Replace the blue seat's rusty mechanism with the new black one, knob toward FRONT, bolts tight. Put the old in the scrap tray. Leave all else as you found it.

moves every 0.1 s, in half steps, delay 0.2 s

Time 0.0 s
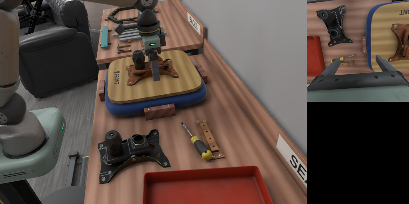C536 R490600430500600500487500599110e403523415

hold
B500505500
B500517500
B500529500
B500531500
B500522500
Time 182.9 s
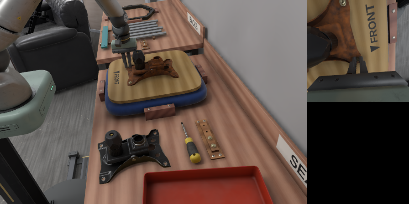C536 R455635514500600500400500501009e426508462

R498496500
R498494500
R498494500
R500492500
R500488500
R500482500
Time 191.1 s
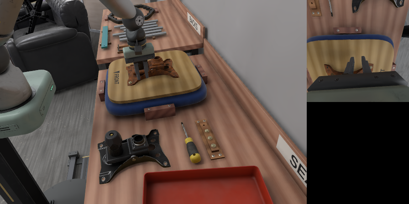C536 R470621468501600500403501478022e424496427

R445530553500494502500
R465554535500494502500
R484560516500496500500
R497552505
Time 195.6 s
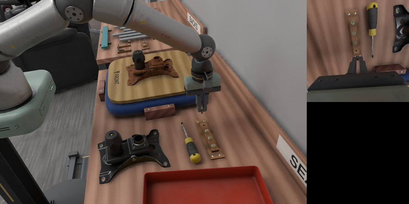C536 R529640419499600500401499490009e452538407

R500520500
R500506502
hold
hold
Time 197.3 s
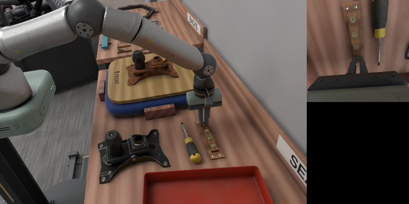C536 R530652419500600500400500490009e454544407

hold
hold
R500502500500500500513
hold
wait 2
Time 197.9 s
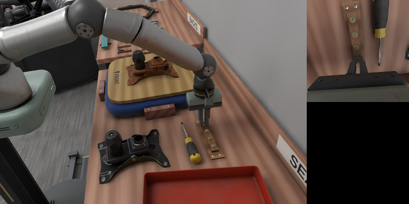C536 R529652419500600500400500490022e454545407

R497484505
R493458509
R480444527
R461448552
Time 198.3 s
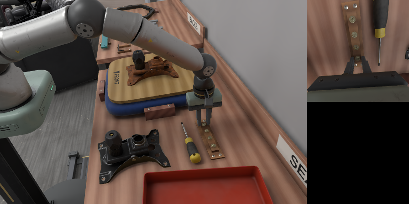C536 R529648420500600500400500491022e453541407

R446454573500498500500
R443458577
R441460577500500502540
R441462579500500502540e472446530
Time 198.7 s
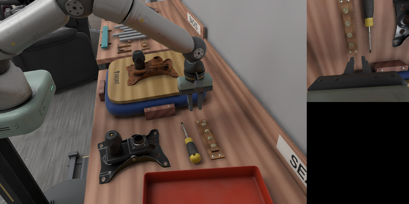C536 R520638432501600500401501490022e448526413

R441460579500498500535e470450531
R443460577
R441460579
R441460577
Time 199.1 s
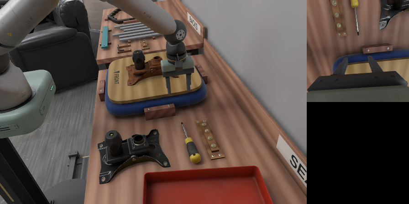C536 R507630449501600500401501489078e441514420

R443462577500498502500
R443462577
R441462579
R441460579
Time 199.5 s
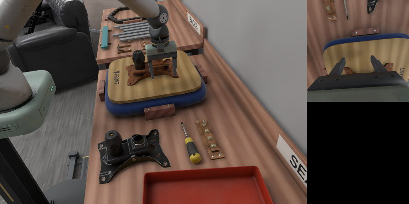C536 R494621467500600500401500488078e434505429

R443460577500498500500
R446462573
R451466566
R456472557
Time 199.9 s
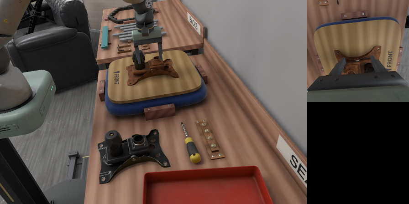C536 R481612484500600500401500487078e426499436

R464478546
R473486536
R485492524
R493496509
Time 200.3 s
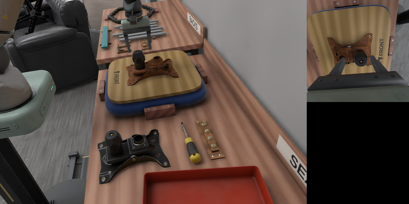C536 R472606496500600500401500487078e422496441

hold
hold
hold
hold
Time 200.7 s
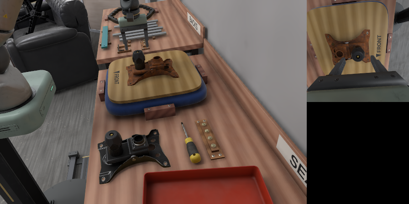C536 R471606498500600500401500487078e421496442

R500528500
R500556500
R502566502
R502558500500498500500
R500542500
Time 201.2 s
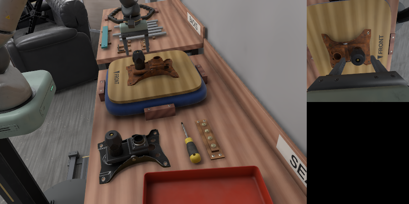C536 R471615498500600500401500487078e425500444

R500526500
R500516500
R500514500
hold
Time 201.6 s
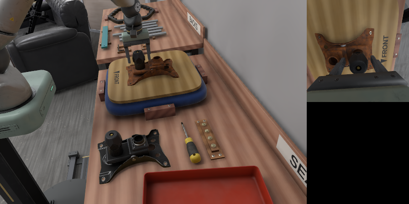C536 R471622498500600500401500486078e428503446

hold
R500500500500500500460
R500500500500500500460
R500500500500500500460
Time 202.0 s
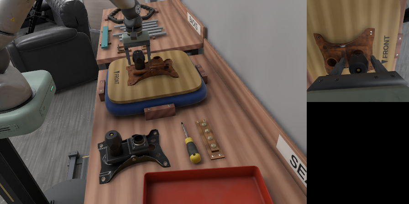C536 R471623498500600500401500486063e429504446

R502498500500500500490
R500498500500500500490
R500498500500500500490
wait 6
R500480500
R501462494
R508444473501502496500
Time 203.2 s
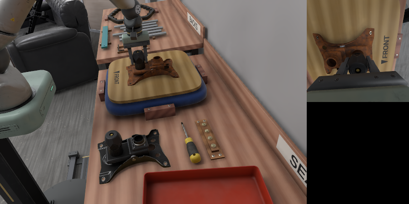C536 R470623498499600499401498486051e429504446

R516432445
R520450418
R524478403499502496500
R523494396500504498500
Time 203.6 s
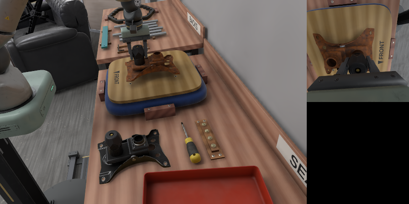C536 R474613484499600500401499487051e424497437

R525494395
R523492396499504494500
R523494396
R523494396499502494500
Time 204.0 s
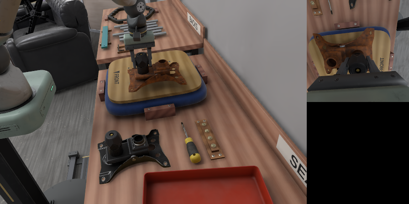C536 R478614463498600500401498489051e423495426

R523494396501504496500
R523494396501504496500
R523494396499502494500
R523494396499502494500
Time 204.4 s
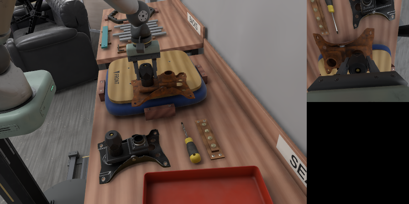C536 R483615440499600500400499491051e422495415

R523494398499504496500
R523494396
R523492396499502496500e502516445
R523492396499504496500e502518443
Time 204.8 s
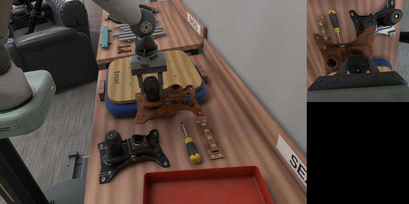C536 R488616417499600500400499493051e422497404

R523494398e501518451
R521494398e502520455
R521492398499502494500e502522455
R523492396499504494500e504526455
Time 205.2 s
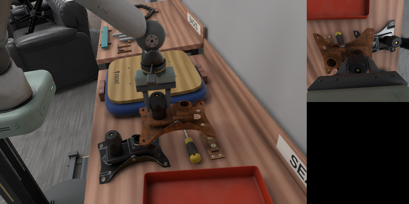C536 R493616394499600500400499495051e422502392

R523492396501504494500e506528455
R521494396
R523494396499504494500
R523494398
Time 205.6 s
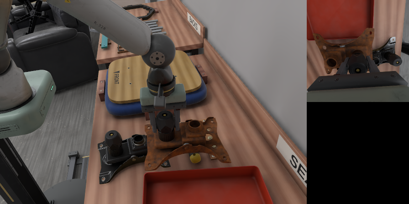C536 R498617371500600500400500497051e423508382

R523492398499502496500
R523492396499502496500
R525496397499504494500
R522514404
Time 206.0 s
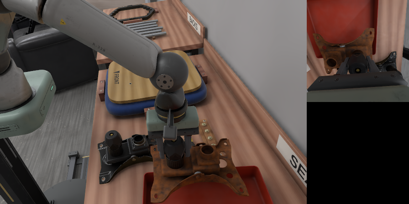C536 R503618345499600500400499499051e426519373

R520534414
R514554441
R510566470
R505560493499500496500
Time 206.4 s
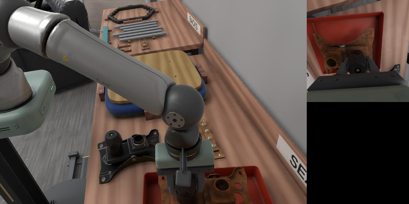C536 R506627330500600500400500500051e430535365

R504546499
R502524502
R500510502
R502500502
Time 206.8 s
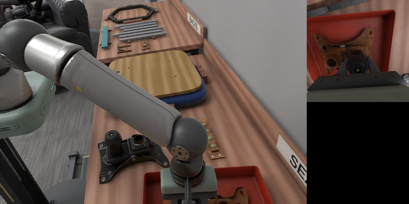C536 R507641328500600500400500500051e433543364

R500498500
R500496500
hold
hold
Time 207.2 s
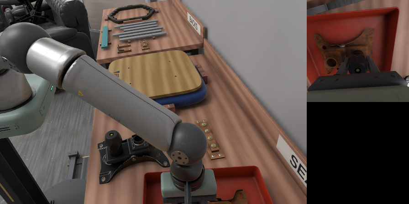C536 R507642329500600500400500500051e433544364

R500490500
hold
R500490500
hold
R500490500
hold
hold
R500490500
R500498500500500500527
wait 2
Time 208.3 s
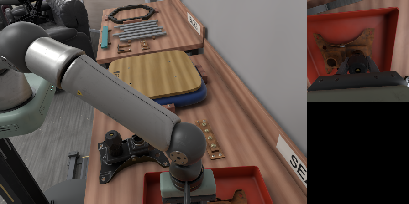C536 R507641328500600499400500500072e433544364

hold
R498498502
R500474502
R500444502
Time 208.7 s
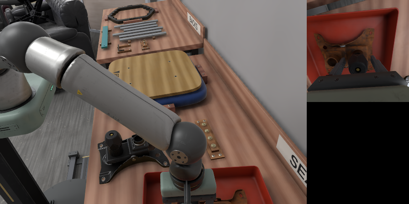C536 R507641329500600500400500500078e433543364

R495420505500498502500
R484414516500496502500
R462440542500494500500
R443470565500494500500
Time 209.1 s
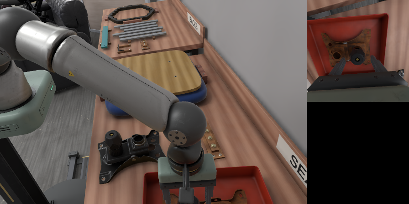C536 R505626330500600500400500499078e429532366

R432490577500492500500
R431500581502492500500
R431504579502492502500
R431506579500492502500
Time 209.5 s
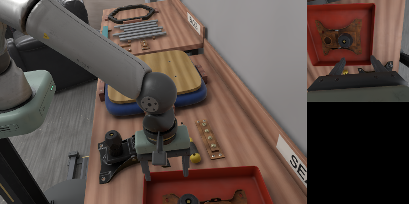C536 R491622346501600500400501493078e419514371

R431506581500492502500
R431504581500492500500
R433504579502492500500
R433504579502492502500
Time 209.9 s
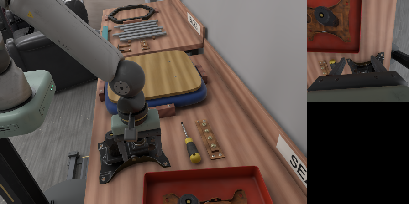C536 R476623364501600499401500487078e412502379

R434504574500492502500
R438504572500492500500
R444502563500494500500
R455502551500496502500
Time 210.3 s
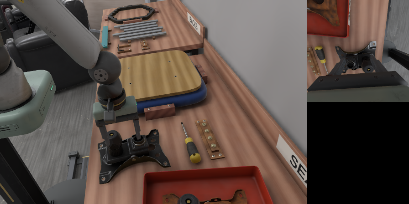C536 R462624381501600499402500481078e407493387

R465504539502496502500
R476506528
R488504514500498500500
hold
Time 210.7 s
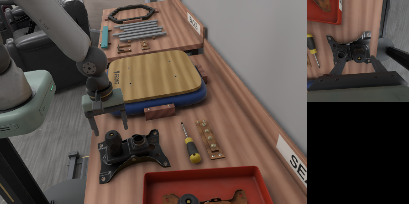C536 R454625390500600500402500478078e405490392

hold
hold
hold
hold
hold
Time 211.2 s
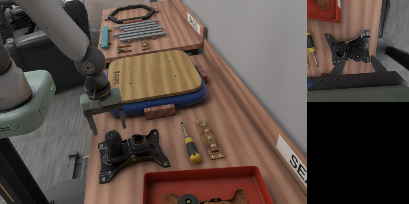C536 R453625390500600500403500478078e405490392

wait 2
R500530500
R500556500
R502564502
R500558500
R500542500
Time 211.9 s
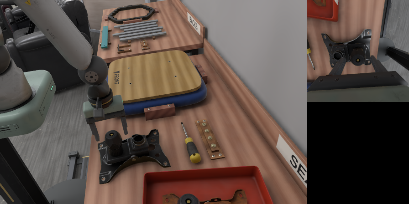C536 R453635390500600500403500478078e413495390

R500526500
R500516500
R500512500
hold
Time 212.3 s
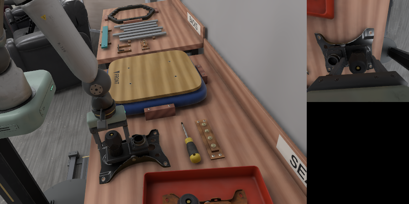C536 R453642390500600500403500478078e419500390

hold
hold
R500500500500500500460
R500500500500500500460
R500500500500500500460
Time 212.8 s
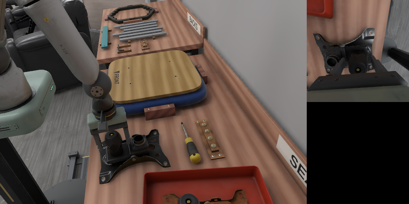C536 R453643390500600500403500478078e419500390

R502500500500500500490
R502500500500500500490
R502500500500500500490
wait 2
R500484500
R502464500
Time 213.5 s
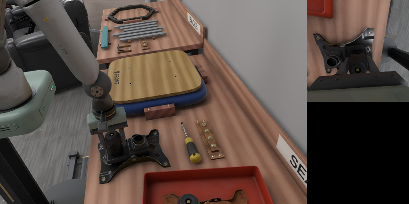C536 R453643390500600500403500478051e419500390

R502434502
R503402506
R505392523
R511402545
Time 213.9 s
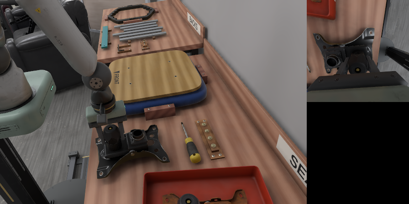C536 R453628391498600500403498478051e410493391

R512428571501502496500
R515450589501504496500
R517472601
R519486604501502496500
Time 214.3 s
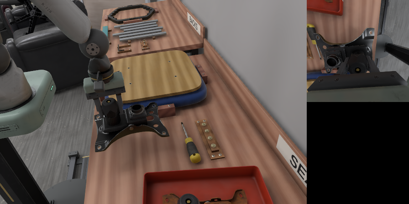C536 R455616405498600500402498479051e402485401

R517492605501502496500
R517490605
R517490603501502496500
R517490603
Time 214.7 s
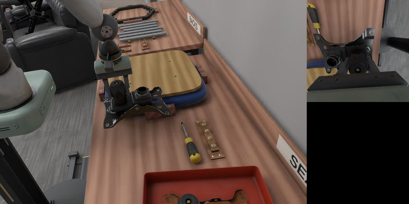C536 R459615428498600499402498481051e407486410

R517490603501502496500
R517490605501502496500
R517490603501502496500
R517490603501502496500
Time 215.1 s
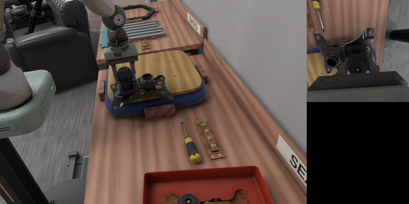C536 R463615454498600499401498483051e413488420

R517490603501502496500
R517490603501502496500
R517490603
R517490601501502496500
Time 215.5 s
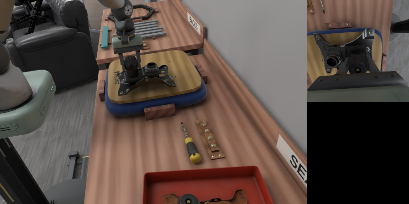C536 R467615474498600499401498485051e420493431

R514494593
R512498581501502496500
R510514553
R506528525
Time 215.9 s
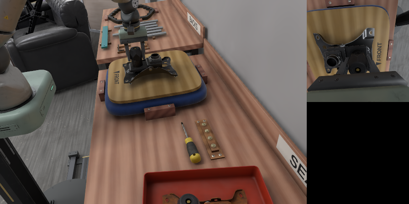C536 R470617496498600499401498487051e426499442

R501524506
R500510500
R502502500
R500500498
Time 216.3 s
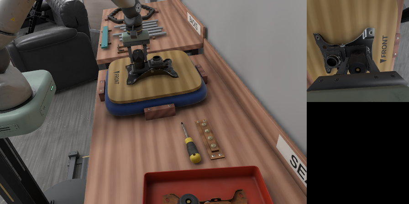C536 R471623498499600500401499487051e429503445

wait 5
R500490500
hold
hold
hold
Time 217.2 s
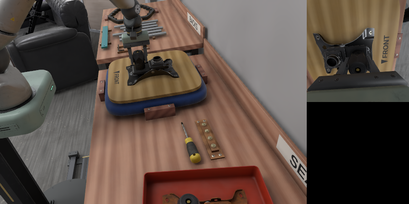C536 R471623498500600500401500487051e429503446

R500490500
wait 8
R500500500500500500527
hold
hold
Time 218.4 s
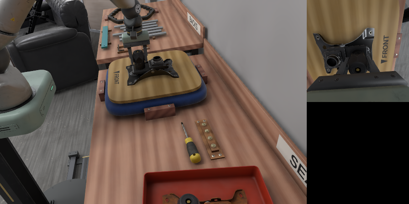C536 R471623498499600500401499487051e429504446

hold
R498492498500500500500
R498470498
R501448496
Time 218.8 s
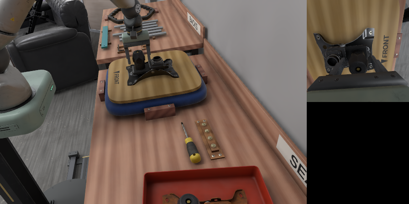C536 R471622498500600500401500487078e429503445

R510432486
R522442471
R539484446
R554522429500502500500
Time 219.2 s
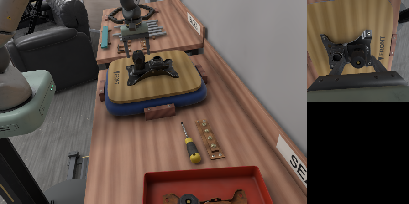C536 R472611496500600500401500487078e424498441

R559536423
R557536423500500500460
R558536425500500500460
R558536425500502500460
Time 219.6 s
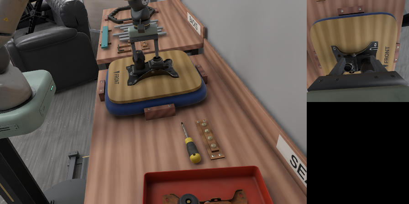C536 R485616478500600500401500487066e430502433

R557536423500502498484
R555536423
R556536425
R558536425500502500500
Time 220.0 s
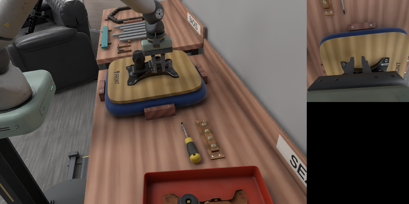C536 R498624461500600500401500488022e437509425

R558536425
R556536425
R556536425
R558536425500502500500
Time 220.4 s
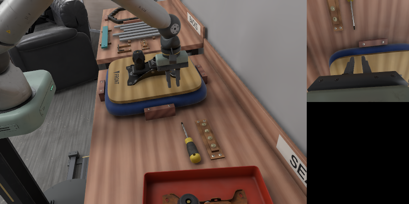C536 R509631447500600500401500489022e444518417

R558534425
R556534427
R551534432
R542536443
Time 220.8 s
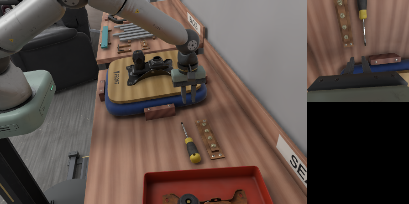C536 R523639428499600500401499490022e450531410

R527542464
R513544480
R505536493
R502524500500502498500
